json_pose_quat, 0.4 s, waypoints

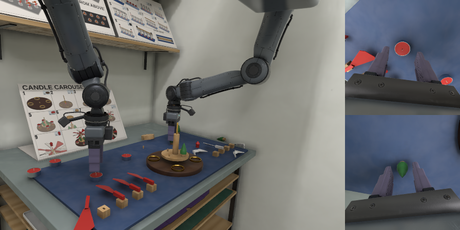R 430 -166 896, 0 0 -100, -46 89 0, 42. L 362 282 914, 0 0 -100, 75 -66 0, 55. Base. Camera -207 644 1203, 61 -77 -19, -77 -63 7
{"right": {"position": [0.430, -0.166, 0.896], "rotation": [0.001, 0.234, -0.972, 0.000], "gripper": 0.042}, "left": {"position": [0.362, 0.282, 0.914], "rotation": [0.001, 0.911, 0.413, 0.000], "gripper": 0.055}, "base": [0.000, 0.000, 0.000]}

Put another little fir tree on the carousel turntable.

{"right": {"position": [0.429, -0.166, 0.883], "rotation": [0.000, 0.234, -0.972, 0.000]}, "left": {"position": [0.362, 0.283, 0.914]}}
